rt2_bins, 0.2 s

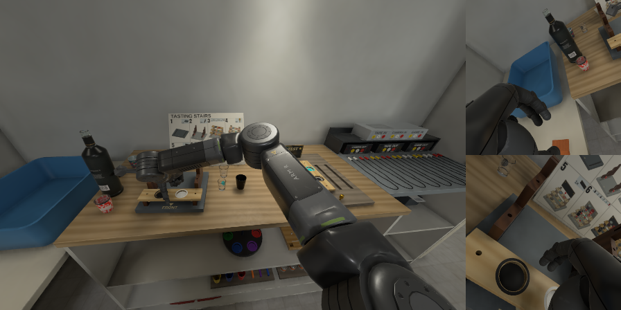R 593 -144 69, 0 -2 -100, 82 -57 1, 72, tips 14 3 124, 23 90 125, 6 90 125, -9 39 65, -22 39 58. L 404 301 307, 8 -3 -100, -96 26 -9, 36, tips 16 -21 124, 23 -72 125, 6 -72 126, -10 -40 66, -22 -39 60. Base. Head -37 29. Camera 90 -53 517, 67 -53 -51, -60 -80 3

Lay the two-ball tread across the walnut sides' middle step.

0 118 131 148 128 128 128 63 128 128 128 128 128 128 128 128 128 128 129 128 128 128 129 128 128 128 128 128 128 158 128 128 128 128 128 128 128 128 128 128 128 128 128 128 128 128 128 128 128 128
